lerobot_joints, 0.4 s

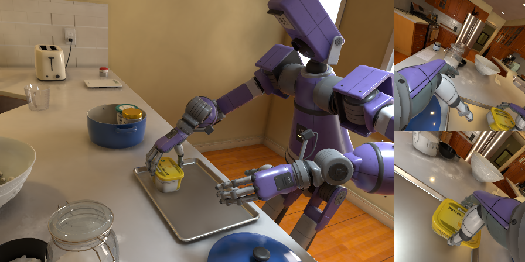R joints 66 21 -47 98 22 -89 46, 563 -67 61, 0 0 -100, 100 1 0, 83, tips 15 -2 124, 21 98 125, 4 95 126, -13 97 122. L joints 73 82 -64 115 72 -18 81, 524 239 193, 29 -81 -50, -94 -34 0, 96, tips 15 12 123, 21 -106 124, 4 -106 125, -13 -107 122. Torso joints 488. Camera 954 746 588, -48 -79 -39, -87 47 11
{"right_j1.pos": 65.6, "right_j2.pos": 20.9, "right_j3.pos": -46.8, "right_j4.pos": 98.0, "right_j5.pos": 21.7, "right_j6.pos": -89.4, "right_j7.pos": 45.9, "right_grip.pos": 87, "right_thumb_x.pos": 14.9, "right_thumb_y.pos": -1.6, "right_thumb_z.pos": 124.4, "right_index_x.pos": 20.9, "right_index_y.pos": 98.3, "right_index_z.pos": 125.2, "right_middle_x.pos": 3.7, "right_middle_y.pos": 95.2, "right_middle_z.pos": 125.6, "right_ring_x.pos": -12.9, "right_ring_y.pos": 97.4, "right_ring_z.pos": 121.7, "left_j1.pos": 73.3, "left_j2.pos": 81.5, "left_j3.pos": -64.0, "left_j4.pos": 114.5, "left_j5.pos": 72.2, "left_j6.pos": -18.0, "left_j7.pos": 81.5, "left_grip.pos": 100, "left_thumb_x.pos": 15.1, "left_thumb_y.pos": 12.0, "left_thumb_z.pos": 123.1, "left_index_x.pos": 21.1, "left_index_y.pos": -105.7, "left_index_z.pos": 124.2, "left_middle_x.pos": 4.0, "left_middle_y.pos": -106.2, "left_middle_z.pos": 125.3, "left_ring_x.pos": -12.5, "left_ring_y.pos": -106.9, "left_ring_z.pos": 121.5, "t1.pos": 487.7}

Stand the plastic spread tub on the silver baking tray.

{"right_j1.pos": 65.4, "right_j2.pos": 21.0, "right_j3.pos": -46.9, "right_j4.pos": 98.1, "right_j5.pos": 21.6, "right_j6.pos": -89.3, "right_j7.pos": 46.0, "right_grip.pos": 100, "right_thumb_x.pos": 15.8, "right_thumb_y.pos": -19.0, "right_thumb_z.pos": 119.4, "right_index_x.pos": 20.9, "right_index_y.pos": 119.5, "right_index_z.pos": 114.1, "right_middle_x.pos": 3.7, "right_middle_y.pos": 115.2, "right_middle_z.pos": 117.6, "right_ring_x.pos": -12.7, "right_ring_y.pos": 111.3, "right_ring_z.pos": 116.6, "left_j1.pos": 73.3, "left_j2.pos": 81.5, "left_j3.pos": -64.0, "left_j4.pos": 114.5, "left_j5.pos": 72.2, "left_j6.pos": -18.0, "left_j7.pos": 81.5, "left_grip.pos": 100, "left_thumb_x.pos": 15.0, "left_thumb_y.pos": 12.0, "left_thumb_z.pos": 123.1, "left_index_x.pos": 21.1, "left_index_y.pos": -105.6, "left_index_z.pos": 124.2, "left_middle_x.pos": 4.0, "left_middle_y.pos": -106.2, "left_middle_z.pos": 125.3, "left_ring_x.pos": -12.6, "left_ring_y.pos": -106.9, "left_ring_z.pos": 121.5, "t1.pos": 487.6}
